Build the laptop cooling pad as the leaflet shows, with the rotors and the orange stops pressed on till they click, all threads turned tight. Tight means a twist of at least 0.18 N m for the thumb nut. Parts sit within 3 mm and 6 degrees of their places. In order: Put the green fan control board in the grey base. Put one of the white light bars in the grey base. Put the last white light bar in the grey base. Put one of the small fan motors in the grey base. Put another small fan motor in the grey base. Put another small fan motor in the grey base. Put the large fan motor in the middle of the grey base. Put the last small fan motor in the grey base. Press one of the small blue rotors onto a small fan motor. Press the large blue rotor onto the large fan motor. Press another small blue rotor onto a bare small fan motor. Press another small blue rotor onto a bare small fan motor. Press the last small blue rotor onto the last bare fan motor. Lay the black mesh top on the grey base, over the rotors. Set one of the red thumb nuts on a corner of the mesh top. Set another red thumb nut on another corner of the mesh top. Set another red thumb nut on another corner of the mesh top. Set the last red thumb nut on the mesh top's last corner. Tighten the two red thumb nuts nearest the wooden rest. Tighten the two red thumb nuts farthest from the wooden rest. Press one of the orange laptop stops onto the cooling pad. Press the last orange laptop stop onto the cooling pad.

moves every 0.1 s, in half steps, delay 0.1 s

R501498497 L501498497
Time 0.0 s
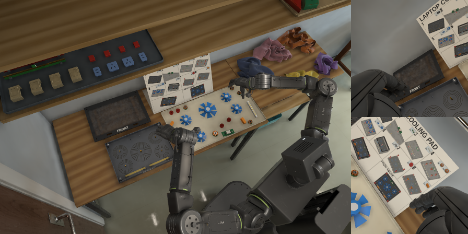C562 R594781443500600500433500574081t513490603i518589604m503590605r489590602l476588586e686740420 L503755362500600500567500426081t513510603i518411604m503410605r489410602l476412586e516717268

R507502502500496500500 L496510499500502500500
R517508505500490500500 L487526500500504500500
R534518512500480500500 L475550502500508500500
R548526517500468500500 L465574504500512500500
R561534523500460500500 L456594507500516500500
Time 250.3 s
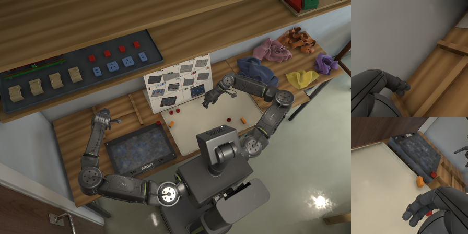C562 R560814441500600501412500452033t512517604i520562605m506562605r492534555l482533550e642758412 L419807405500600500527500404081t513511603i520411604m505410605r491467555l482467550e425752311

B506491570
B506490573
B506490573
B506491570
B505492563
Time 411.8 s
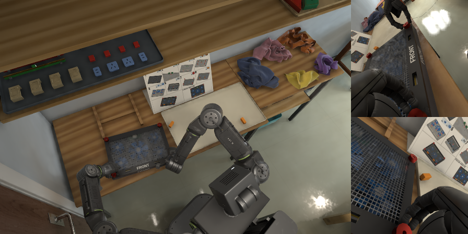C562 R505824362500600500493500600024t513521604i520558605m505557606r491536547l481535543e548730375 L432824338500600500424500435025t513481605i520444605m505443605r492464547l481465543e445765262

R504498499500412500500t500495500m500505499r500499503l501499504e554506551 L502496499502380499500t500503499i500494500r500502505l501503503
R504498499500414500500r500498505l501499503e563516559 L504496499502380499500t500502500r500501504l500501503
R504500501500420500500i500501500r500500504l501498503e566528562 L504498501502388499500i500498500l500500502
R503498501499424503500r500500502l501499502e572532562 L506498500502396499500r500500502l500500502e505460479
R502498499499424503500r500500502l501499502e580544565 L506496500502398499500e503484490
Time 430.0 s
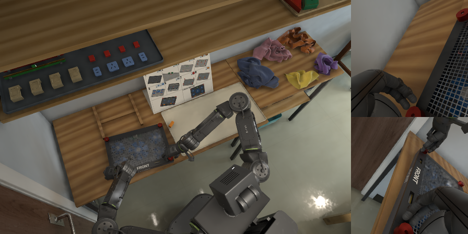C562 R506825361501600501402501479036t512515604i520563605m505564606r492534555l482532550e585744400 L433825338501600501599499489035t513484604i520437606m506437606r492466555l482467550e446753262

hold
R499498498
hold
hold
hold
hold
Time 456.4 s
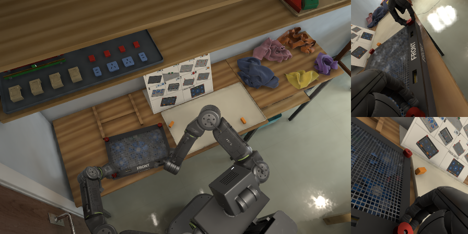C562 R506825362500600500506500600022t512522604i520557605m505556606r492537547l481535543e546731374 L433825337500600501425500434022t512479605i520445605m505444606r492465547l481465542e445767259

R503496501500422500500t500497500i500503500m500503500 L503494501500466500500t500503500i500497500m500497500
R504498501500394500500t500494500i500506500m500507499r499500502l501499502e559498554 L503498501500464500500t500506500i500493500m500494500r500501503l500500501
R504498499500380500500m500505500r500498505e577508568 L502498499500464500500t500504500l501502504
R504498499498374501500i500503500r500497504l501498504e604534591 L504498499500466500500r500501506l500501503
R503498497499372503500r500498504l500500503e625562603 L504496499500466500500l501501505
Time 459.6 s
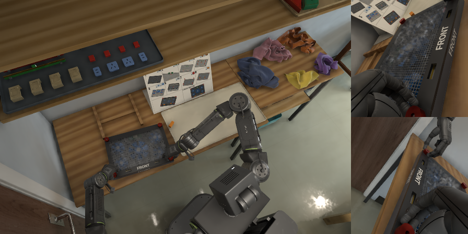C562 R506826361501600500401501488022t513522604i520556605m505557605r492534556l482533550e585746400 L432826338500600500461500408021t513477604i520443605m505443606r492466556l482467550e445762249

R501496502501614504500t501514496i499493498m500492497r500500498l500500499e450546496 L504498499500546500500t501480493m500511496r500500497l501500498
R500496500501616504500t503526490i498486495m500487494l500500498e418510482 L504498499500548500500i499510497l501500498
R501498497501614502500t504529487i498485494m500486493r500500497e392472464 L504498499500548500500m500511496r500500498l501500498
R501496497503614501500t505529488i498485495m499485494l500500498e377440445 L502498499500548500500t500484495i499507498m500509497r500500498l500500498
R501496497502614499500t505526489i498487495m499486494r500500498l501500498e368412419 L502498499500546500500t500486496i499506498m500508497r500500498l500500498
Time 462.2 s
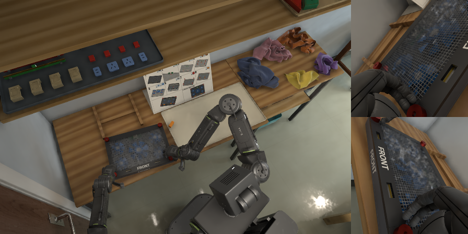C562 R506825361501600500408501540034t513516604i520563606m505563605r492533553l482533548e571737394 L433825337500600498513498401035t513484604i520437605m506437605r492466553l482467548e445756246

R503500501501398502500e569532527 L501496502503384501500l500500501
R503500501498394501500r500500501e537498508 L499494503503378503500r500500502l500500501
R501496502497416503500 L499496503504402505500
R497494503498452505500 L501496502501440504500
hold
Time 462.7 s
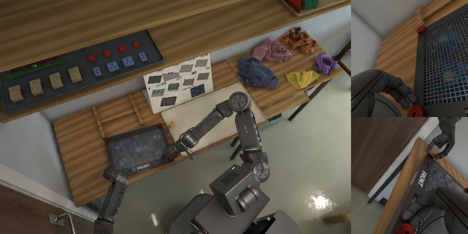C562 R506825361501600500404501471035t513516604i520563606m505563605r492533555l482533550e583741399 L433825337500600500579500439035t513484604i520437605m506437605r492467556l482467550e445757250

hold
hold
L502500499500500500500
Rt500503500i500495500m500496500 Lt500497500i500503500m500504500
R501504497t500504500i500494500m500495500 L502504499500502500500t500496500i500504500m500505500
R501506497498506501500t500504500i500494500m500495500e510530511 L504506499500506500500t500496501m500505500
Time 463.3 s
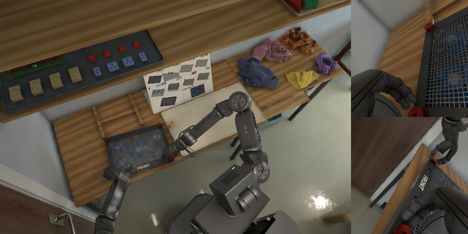C562 R506825362500600500405500467033t513516604i520562606m505562605r492533555l482533550e583739398 L433825338500600500583500444034t513484604i520437605m506438605r492466556l482467550e445757252

R502506499498516501500t500504500i500495500m500495500e519548517 L504506499500518500500t500496501i500504501m500505500
R502504499500534500500t500504500 L502502499500534500500t500496500
R502502499502566499500t500501500m500499500 L502500499500560500500t500496500i500504501
R502498499503594501500t501513497i499493498m500494498r500501499l500500499 L501500497500584500500t500494498i500502499m500503499r500500499
R500496500501614502500t502526490i498487495m500488494r500500498l500500498e470558504 L503500497499598498500t501487496i499505498m500506497r500500498l501500498
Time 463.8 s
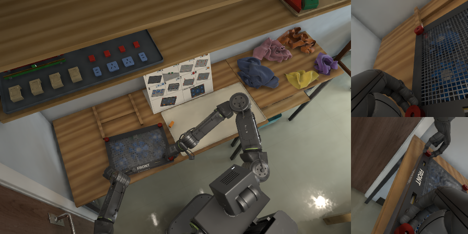C562 R506826361501600500401501484022t513521604i520555606m505556605r492533555l482533550e586748401 L433826338500600499571500430022t513478605i520443606m505444606r492466556l482467550e445757249

R499496503501620504500t503529487i497485494m499485493r500500497l501500498e435532491 L501498497502604499500t501484495i499507498m500508497r500500497
R500496500501622504500t503523491i498489496m499487494l501500498e402494475 L500496500502604499500t501484494i499509497m499510496
R499496498501622502500t503521492i498489496m500487495r500500498l501500498e378452454 L498496501504604499500t502478491i499512496m499513495r500500498l500500498
R499496498503620501500t502517494i499490497m500489496r500500498l500500498e362412427 L500496500504606499500t501479492m499512495r500500498
R502496499504620499500t501513496i499492498m500491497r500500498l500500498e359392401 L503496501504606499500t500478492r500500498l500500498
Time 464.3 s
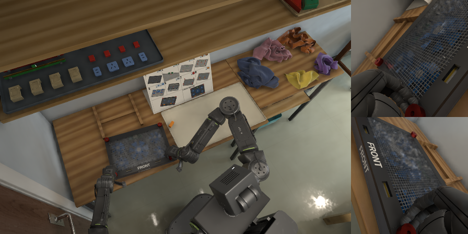C562 R506826362500600498424501564016t513526604i520552605m505556605r492533552l483533547e572753399 L433826337500600498505498400017t514475604i520444605m505446605r492467553l482467547e445758245

R502496499504620499500t501508498i499495499m500493498r500500498l500500498e374396389 L504496501504608499500t500479492m500510496r500500498l501499498
R504496501504610499500t501505499i499496499m500494498r499500498e400422397 L504494501503596497500t500481493i498510497r500500498
R504496501504576499500t501502499i499497499m500495498r499501498l500501499 L504494501501566497500t499484494i498509497m501508497r500500498l500499498
Rt501501500i500498500m500496499 Lt499486496i498508498m501507498
Rr500502500l500501500 Lt498488496m501506498r499499498
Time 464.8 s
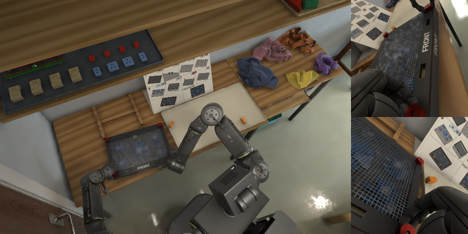C562 R505826362499600500493500600018t513524604i520553605m505556605r492534549l482533544e549735380 L432826337500600500439500421017t514475604i520444605m504446605r492467550l483466544e445766254

Rt501504499m500495498r500501501 L506496500t498493498i499505499m500504499l500499499
Rt501504499i499498499m500496498l500500501 Lt498493498i500504499
Rt501502500m499496499r500500501 Lr500499499l500499499
Rr500500501l500500501
Rt501503499m499495498r500500501 Lt499491498r500499499
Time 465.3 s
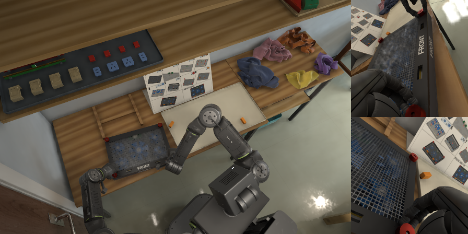C562 R506826362500600501498499600019t513523604i520553605m506556606r492535549l482534545e548735379 L433826337500600500436500424019t513476604i520444605m505446605r491466548l482465543e445766255

Rm500495498 L504494501r500499500
Rt500503499
Rt500505499i499496499m500495498
Rt500509498i499494498m500493497r500500499l500500499
Rr500500498l500501498
Lt499490497
Rt500507498i499496499m500494498 Lt499491497
R504496499t500503499i500498499m500497499e498492494 Lt500496499i500501500m500502499
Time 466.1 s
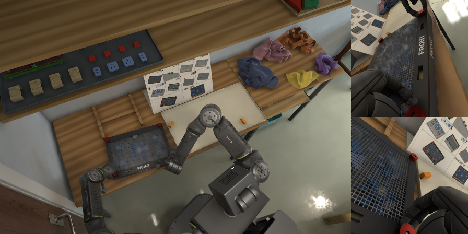C562 R506826362500600501498499600017t513524604i520553605m505556605r492535549l481535544e548735379 L433826337500600500436500424019t513476604i520444605m505446605r492464547l482465542e445766255

R504496499500496500500t500499500i500501500m500501500r500500501l500499501e499484490 L504494501500498500500t500501500i500499500m500499500
R504494499500488500500i500501500e498474484 L504492501500488500500t500501500
R504492499500478500500t500498500i500502500m500501500 L504492499501478502500t500501500i500498500m500498500
R502492499500450500500t500498500i500502500m500502500 L504494499501456502500t500501500i500497500m500497500
R503496501498420501500t500496500i500503500m500504500e545490533 L504496499500434500500t500503500i500496500m500496500
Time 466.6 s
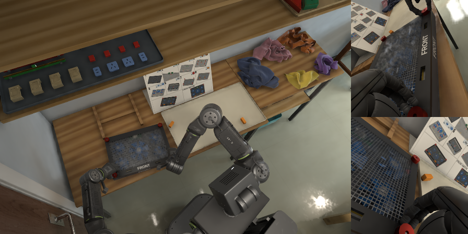C562 R506825362500600501493499600021t513523604i520555605m505558606r492535549l481534545e548731377 L433825338500600500440500420023t512479605i520443605m505445605r492464547l482465542e445765254

R503498501498394501500t500494500i500508500m500506499r500500502l501499502 L504496499500416500500t500506500i500494500m500493500r500500503l500501503
R504498499498384501500i500507500m500504500e590520576 L504496499502408499500i500497500r500501503
R506498498500380500500m500502500l501499503e614554596 L503496501503406501500t500503500i500498500r500501506l501502505
R506500498501380502500t499498500r500500502e631584602 L504498501502406499500r500501504l500501502
R505500502501380502500e637592588 L505498502502406499500r500501504l500500501
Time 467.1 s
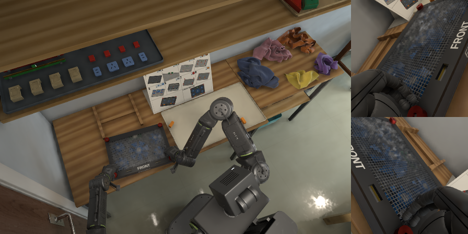C562 R506825361501600500429501571034t513517604i520563605m505563605r492535551l482533547e562732388 L433825337499600499493499400035t512484605i520437605m505437605r492465551l482466546e445759245

R503500503499380503500r500500502l500500502e622574563 L504498501502404499500r500500502l500500501
R503498503499382503500e590540534 L503496501503406501500r500500502
R503498501499384503500r500500502e551502512 L500496500503408501500
R499496503498408505500e518480498 L498496501501426502500l500500501
R497494503498444505500 L498496501501454502500l500500501
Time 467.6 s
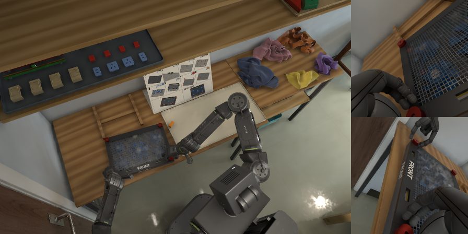C562 R507825361502600500400502491035t512515604i520563605m505563605r492535554l482533550e584744400 L433825337501600500558500418035t512485605i520437605m505437605r492466555l482467548e445754247

Rr500499501 L500498500l500500501
hold
Ll500500501
hold
Ll501501501
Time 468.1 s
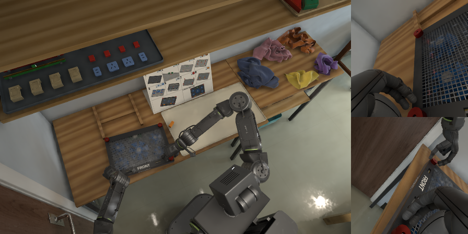C562 R506825362500600500406500467035t512515604i520563605m505563605r492534556l482533550e584741399 L433825338500600500573500432035t512485605i520437605m505437605r492466556l482467550e445755250

hold
R501500497 L499500498
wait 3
R504502499501502502500t500502501i500497500m500497500 L503502497500502500500t501497500i500502500m500503500
R506504498501506502500t500504501i500495500m500495500e512526509 L503504497500504500500t501495500i500504500m500505500
R504504499500516500500t500504500i500495500m500495500e517540513 L503504497500514500500t500495500m500505500
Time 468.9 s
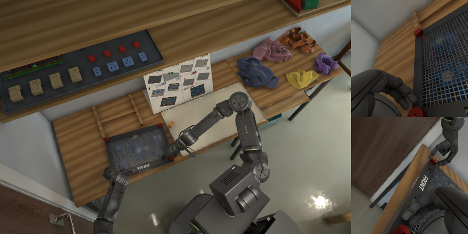C562 R506825362500600500406500467034t512516604i520563605m505563605r492534556l482533550e584741399 L433825338500600500573500431034t512484605i520437605m505437605r492466556l483468550e445755250

R502504499500530500500t500505500i500495500m500495500 L502502499500528500500t500495500i500504500m500505500
R502502499500558500500t500505500i500496500m500496500 L502500499500554500500t500496500i500504500m500504500
R502500499500588500500t500502500i500499500m500499500 L501500497499580498500t500497500i500504500
R500498500501610502500t501510497i499495499m500494498r500500499e469558502 L501498497499596498500t501492497i499503499m500504498r500500499l500500499e502488487
R498496501501620502500t502520493i498490497m499489496r500500497l500500498e435534491 L502496499500602500500t502479492i498509497m500511495r500500497l500500498e499508492
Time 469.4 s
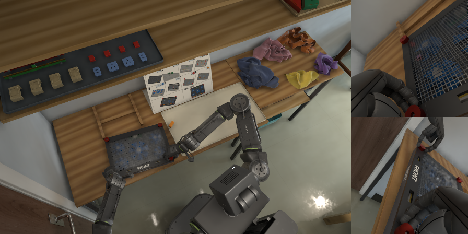C562 R506826361501600500400501496022t513522605i520556605m505557606r492534556l482533550e587752402 L433826337500600499551499414022t513478605i520443605m505443606r492466556l483468550e445755247

R499496498503620501500t503525490i498487496m499486494l501500498e400494476 L500496500503602501500t503469486i498515495m500516493
R499496498503620501500t502523491i499489496e377450456 L500496500504604501500t503469485i498516494m500517492l501500498
R499496498503620501500t502522492i499490497r500500498l501501498e359412429 L500496500504606499500t502469484r500500498l501500498
R502498499504620499500t502518494i499492498m500489496r500500498e359390405 L503496501504606499500t501472486i498514495m499515493r500500498
R503496501504622499500t502515495i498494498m500491496r500500498l500500498e371394391 L504494501504606499500t500476489i498512496m499513494r500500498l500500498
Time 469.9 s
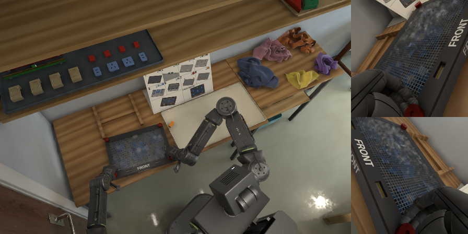C562 R506826361500600498433501574016t512525604i520552605m505555605r492534553l483533547e568750396 L433826337499600498479498402016t515474603i520445604m505445605r492466552l483467547e445760247

R505496502504616499500t501511497i499496499m500493498r500500498l500500498e393412389 L504494501502600499500t499480492i499509497m500511495r500500498l500500498
R504496501504582499500t501507498i499498499m500494498r500500498e429444419 L505494502501572497500t498484494i499507498m501509496r500500498
R504496501502544499500t500505499i500498500m500495499r500500498l500501498 Lt498487495m501508497r500500498l500499498
Rt500504500i499499500m500496499r500501499l500501499 L506494500500514500500t497488496i499506498r500499498
Rt500505499i499498499m500494498 Lt498488496m500507497
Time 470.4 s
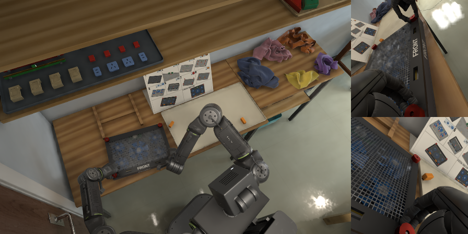C562 R506826362500600500496500600018t513524604i520554605m505556606r492534549l482534544e548734378 L432826337500600500427501432018t514474604i520444605m505444605r492466549l482467545e445766258

Rt501504499i499498499m500495498r499501500 Lt499484494i499506498m500509496l500499499
Rt501503499i500499499m500496498l500500501 Lt499483494r499499499
Rt500502499i500499500r500500501 Lt499485495i499505499m500508497
Rt500506499i500497500m499494498 Li499506499l500499499
Rt501511497i499495499m499492497r500501500 L504492501t499484495r500499499
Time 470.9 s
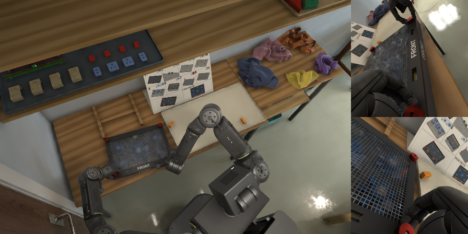C562 R506826362500600500498500600019t513523604i520554605m506556606r492535549l482534545e548733378 L433826337500600500425500433018t513475603i520445605m505444605r491465547l482466543e445766258

Rt501515496i499493498m499490497r500501499l500500499 Lt499485495
Rt501512497i499494499m500491497r500501498l500501499
Rt500510497i499496498m500493497 L506494500t499487496i500504499
Rt500507498i499497499m500494498r500501498l500501499
Rt500504499i499498499m500495498l500500499 Lt499485496
Rm500494498r499500500 Lt500483494i499505498
Rt500503500i500499500m500497499r500500501 Lt500491497i499503499m500505498
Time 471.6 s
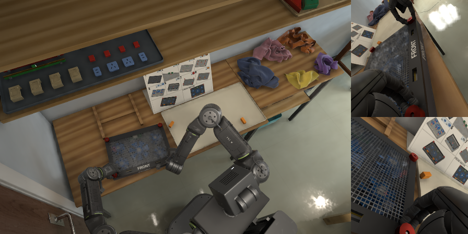C562 R506826362500600500498500600019t513524604i520554605m505556606r492536547l482535543e548733378 L433826337500600500425500433018t513475604i520445605m506445605r492464547l482465542e445766258

R504498499500498500500t500501500m500499500l500500501e497490491 L504494501500498500500t500499500i499500500m500501500
R504496499500492500500t500499500i500501500m500501500e498484488 L504492501500492500500t500501500i500499500m500499500
R502494499500482500500i500501500m500502500 L503490501500480500500t500501500i500498500m500498500
R503492501500460500500t500498500i500502500m500502500r500500499 L502492499500462500500t500501499i501497500m500497500
R503494501500428500500t500497500i500503500m500502500 L502496499500436500500t500502499i500497500m500497500
R504496501500402500500t500494500i500506500m500505500r500499502l501499502e563502552 L502498499500414500500t500505500i500495500m500495500r500500501l500501501
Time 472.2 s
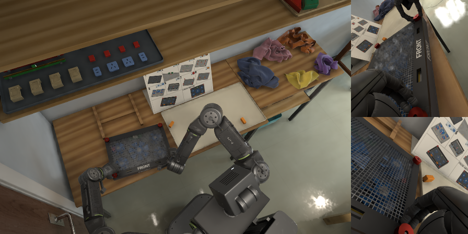C562 R506825361500600500488500599022t513522604i520556605m505559606r492536548l481535544e548731377 L433825337500600500433500426023t513479604i520443605m506443605r492464547l482465542e445765256

R504498499500386500500i500506500m500504499r500498503l500499502e585520574 L504496499500400500500i500495501r500502505l500502504
R504500499500382500500t500496500r500497504l501498504e607550594 L504496501500396500500t500504501m500497500r500501504
R504500499499380503500r500498503e628574599 L504496501502396499500l500500504
R504498501499380503500r500499503l500500502e637588590 L504498501502398499500r500502503l501500503
R503498503499380503500l500500501e624568565 L506498500502398499500r500502503l501501503
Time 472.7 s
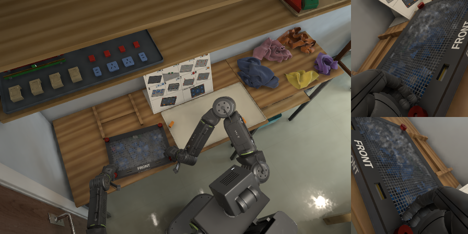C562 R506825361501600500421501561034t512516604i520563605m505563605r492533552l482533548e566736391 L433825337499600498496498400034t513484604i520437606m506437605r492465551l482467546e445758246

R503498503499378503500r500500502l500500501e601546541 L504496501502396499500
R504500501499378503500l500500501e564512518 L500496500503394501500r500500502
R501496502498398505500l500500501 L498496501503408503500l500500501
R497494503498436507500r500501501 L499496503501442504500r500499501
Re495480493 L500498500501472502500r500499501
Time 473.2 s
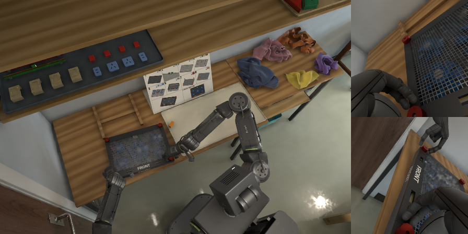C562 R507825361502600501402502479035t512516604i520563605m505563605r492533554l482533549e584743400 L434825337501600500564499423035t513484605i520437606m506437605r492467555l482468550e445753248

hold
hold
hold
hold
hold
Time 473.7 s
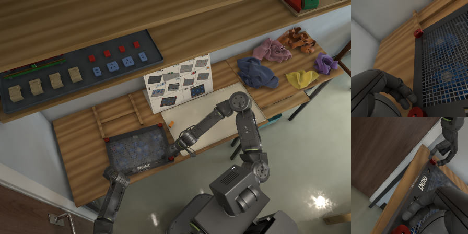C562 R506825362499600500406499467035t512516604i520563605m505563605r492534555l482533549e584740399 L433825337500600500573500432035t513484605i520437606m506437605r492466556l482467550e445754250

L499500498
L499502498
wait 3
R504504499t500502500i500498500m500499500 L502502499500502500500t500498500i500503500m500501500
R505506496499504498500t500505500i500495500m500495500e505522507 L504504499500506500500t500495500i500506500m500505500
R505506496499514498500t500505500i500495500e513538512 L504504499501516502500t500495500i500506500
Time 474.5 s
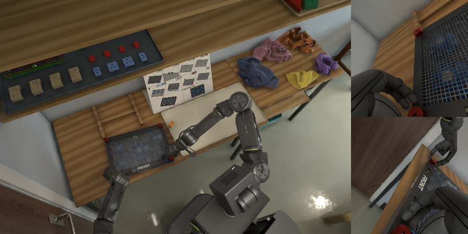C562 R506825362499600500406499467034t513516604i520562605m505563605r492534555l482533549e584741399 L433825337500600500573500431034t513484605i520438606m506437605r492466556l482467550e445754250

R503504497499530498500t500505500i500495500m500495500 L502500499501528502500t500495500i500506500m500505500
R502502499500560500500t500504500i500496500m500495500 L502500499500556500500t500496500m500504500
R500500500500590500500t500505499i499497499m500498499 L501500497497580499500t500491498i499506499m500505499r500500499l500500499
R500498500501612502500t502518495i499491498m500492497r500500498l501500499 L499498498500596500500t502479493i498512496m499510496r500500498l500500498e501508478
R498496501501622502500t503529488i498486495m499485494l501500498e439536494 L499498498500602500500t502476491i498514495m499512495r500500497l501500498
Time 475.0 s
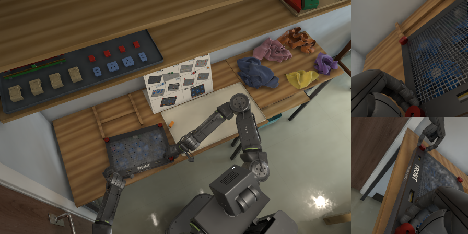C562 R507826361502600499400502496021t513523604i520555605m505557605r492534555l482533549e587751402 L433826337500600499550499414020t513477604i520445606m506444605r492466555l482467550e445754247

R500496500503624501500t504530486i498484494m499483493r500500497e403492477 L497498499503606501500t501481493m499511496l501500498
R499496498503622501500t503527488i498485495l500500498e373448453 L498496501504606501500t500482494i498512496r500500498l501499498
R500498500504622501500t502523491i498488496m500487495r500500498l500500498e359414429 L500496500504608499500t499485495i498510497m500508497r500500498
R500496500504622499500t500517493i498491497m500490496r500500498e361394406 L500496500503608497500t498487496i498509498m500506498r500500498l500500498
R503496501504624499500t500512496i498494498m501492497r500500498l500500498e373398392 L502496499503608497500t497491497i499507498m501504498r500500498l500500498
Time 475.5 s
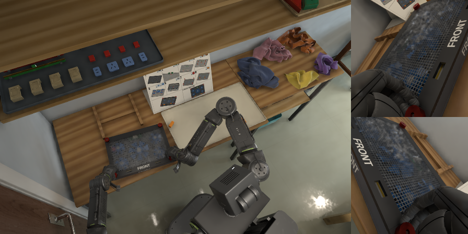C562 R506826361500600498434502575016t513526604i521553605m504556605r492534552l482533547e567749396 L433826337499600498477498403017t515475604i520446605m505445605r492466552l483467547e445760247

R503496501504618499500t499509498i499496499m501494499r500500498e398418396 L502496499503602497500t497494498i499506498m500503499r500500498
R504496501504584499500t499506499i499497499m500496499r500500498l500501498 L504496501502572499500t497496499i499505499m500503499r500499498l500499498
R504496501502544499500t499504499i499498500r499501498e467480459 L504496501502538499500i499506499m500504499l500499499
Rt500503499m500497499r499501499 L504496501500514500500t498492498i499507498m500505498
Rt500502499i500498500r500501501l500500501 L504496501r499499499l500499499
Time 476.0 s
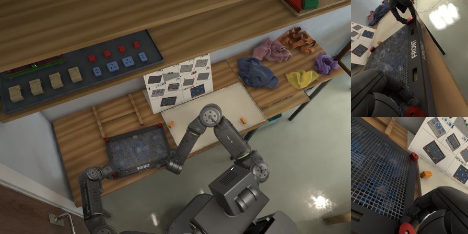C562 R506826361500600500500500600019t513524604i520554605m505557606r492534549l482534544e548735379 L433826337500600501425500434019t513477604i520445606m505444605r492466549l482466544e445766259

Ri500499499m500498499r500500502l500500502 Lt498493498i499505498m500503499
Rr500500503 Li499504499
Rt500501500i500499500m500499500r500500501 Lt499497500i499502500m500501500
R504498499500496500500t500500501i500500501m500499500r500500498l500500499e497490492 L502496499500498500500t500499500i500501500m500501500r501500500l500500501
R504496499500490500500t500499500i500501500m500501500r500500498e497480484 L502494499500490500500t500501500i500499500m500499500
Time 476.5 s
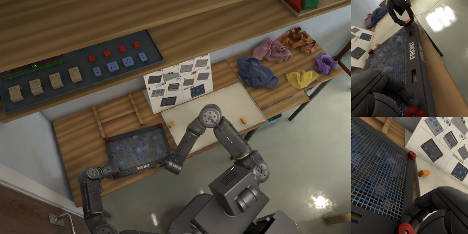C562 R506826361500600500501500600020t513523604i520555605m505557606r492534551l482534546e548734378 L433826337500600500423500436020t513477604i520446606m505444605r491465548l482465543e445766259

R504494499500480500500t500498500i499501500m500502500e501474485 L502492499500480500500t500501500i500498500m500498500
R502494499500456500500t500498500i499502500m500502500 L504492499500458500500t500502500i500498500m500497500
R504494501500424500500t500497500i500503500m500503500e540486529 L504494499498430501500t500503500i500497500m500497500e499476448
R503496501500398500500t500494500i500508500m500505500r500500502l500500501e562496550 L504496501500406500500t500505500i500493500m500495500r499500502l500501502
R504498499500384500500i500506500r500500503e580506565 L504498501500394500500r500503503
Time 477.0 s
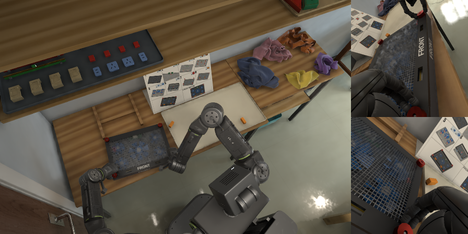C562 R506825362500600500478500598025t513521605i520558606m506560606r492534549l482534545e550730378 L433825337500600500439500421025t513480605i520443606m505441605r492465548l482465544e445764254

R504500499498380501500r500500503l500500501e601534583 L504498501503392501500t500503500r500501505l501502504
R504498499498382501500r500500503l501498503e620560594 L504498499502396499500
R504498501499384503500e630580592 L506496500502398499500r500500502l500501503e507466489
R505498502499384503500m500499499r500500502e628584574 L506496500502396499500r500500502e501496496
R505500502499382503500r500500502l500500502e609570551 L504496501503394501500
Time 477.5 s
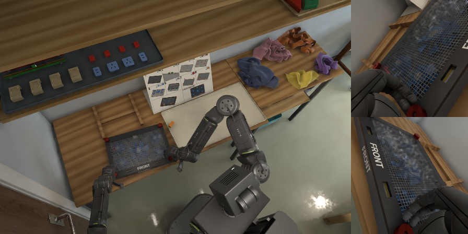C562 R506825361502600499412502548035t513516605i520563606m506564606r492534553l482532548e571737394 L433825337500600498512498401034t513484605i520437606m505437605r492466553l482467549e445754246

R503500503499380503500e576542529 L499496503503392503500
R501498502498392505500 L497494503503402503500r500500501
R497496503498428507500 L499496503503432503500l501500501
R494494502
hold
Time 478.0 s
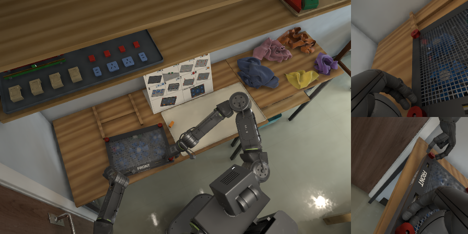C562 R507825361501600500404501471035t513515605i520563606m506563605r492534555l482532550e584742399 L433825337500600500573500432035t513484605i520437606m505437605r492466555l482467550e445755249

hold
hold
R504502499500504500500t500501500i500497499m500499500e506514504 L502504499497502499500t500498500i499503500m500501500
R504506499500508500500t500505500i500493499m500495500e510530509 L502506499497506499500t500495500i499507500m500505500
R504506499500516500500i500494500e515542512 L501506497499516498500t500495500i500507500
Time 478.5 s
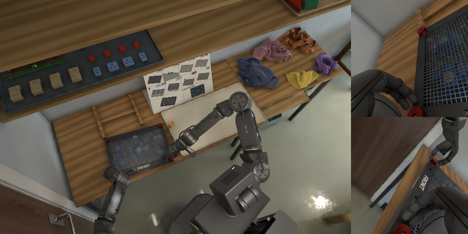C562 R506825362500600500406500467034t513516605i520563606m506563605r492534555l482532550e584741399 L433825337500600500577500436034t513484605i520437606m505437605r492466555l483467550e445756250

R502504499500530500500t500505500i500496500m500495500 L499502498500528500500t500495500i500506499m500505500
R502502499500560500500t500505500i500497500m500496500 L499500498500550500500t500498500i500503499m500502500
R500500500500588500500t500504499m500498500 L501498497500572500500t500490497i499507498m500505498r500500499l500500499
R500498500501610502500t501516495i499492498m499492497r500500498l500501499 L501498497500588500500t502479493i498512497m500510496r500500498l500500498
R500498500501620502500t503527489i498486495m499487494l501500498e439536494 L502498499502594499500t503471488i498517494m499514494r500500497
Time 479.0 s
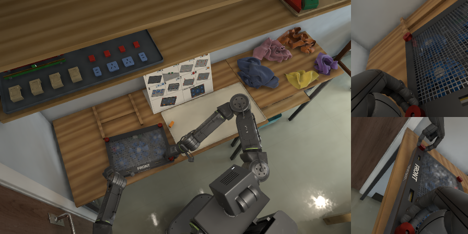C562 R507826361501600500400501497021t513523604i520556605m506557605r492534555l482532550e587752402 L433826337500600499557499418021t513477604i520444605m505444605r492466555l483467550e445756247

R500496500501622502500t503526489i498486495m499486494r500500497l501500498e405494478 L500496500502594499500l501500498
R499496498501622502500i498486495m500486494l501500498e373448453 L500496500502594499500t502474489i498518494r500500498l501500498
R499496498503620501500t502524490i498487496m500486495r500500498l500500498e359412429 L500496500502596499500t501478492i498514496m500511496r500500498
R500496500504622499500t502522491i498488496m500487495r500500498l500500498e360390407 L500496500502596499500t500482494i498512497m500508497r499500498l500500498
R503496501504622499500t502519493i498490497m499489496r500500498l500500498e371394391 L502496499504596499500t499487496i498509497m500506498r499500498l500500498
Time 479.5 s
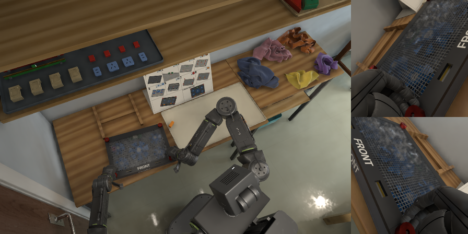C562 R506826361500600498434502575017t513526604i520554605m506556605r492534552l483533547e568750396 L433826337499600498492498400017t514476604i521446605m505446605r492467552l483467547e445759246

R503496501504616499500t502514496i499493498m499492498r500500498e393408389 L502498499504592499500t499491498i498507498m500504499r500500498l500500498
R504496501504582499500t501510497i499495498m499494498r500500498l500501498e430440416 L504498501502566499500t498494498i498506498m500502499r500499498
R504496501504544499500t501507498i499496499m500495498r500500498 L504496501502536499500t498496499i499505498l500499499
R504496501502516499500t501504499i499498500m500496499r500501498 Lt498497499m501501499
Rr500501499l500501500 Lt499495499i499506499r500499500l500499500
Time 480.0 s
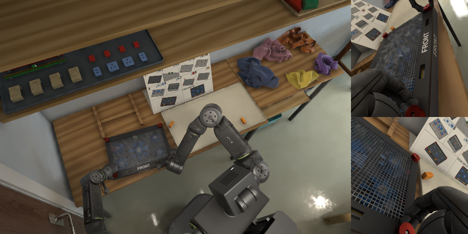C562 R506826361500600500498500600018t513525604i520554605m505557605r492534549l482534544e548734378 L433826337499600500440500420020t513477604i520445606m505445605r492466549l482467544e445765254

Rt500509498i499495499m500494498r499501500 Lt499490497i499507498m500503499l500499500
Rt500511497i499493498m499493497r499501500l500501500 Lt500485495i499509497m500506498r500499499
Rt500512497i499492498m499492498r500501499 Lt500485496i499509497l500499499
Rt500511497i499493498r500501499
Rt500510498i499494499m500493498l500500499 Li498510497r499499499
